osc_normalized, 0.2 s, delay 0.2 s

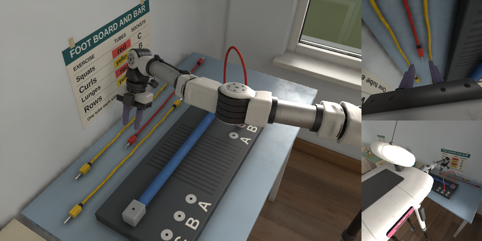R 934 103 82, 0 38 -93, -100 -1 0, 36. Base. Camera 389 743 855, 35 -64 -68, -88 -48 0

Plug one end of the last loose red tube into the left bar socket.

[0.000, 0.000, 0.000, 0.000, 0.000, 0.000, 0.35, 0.000, 0.000, 0.000]
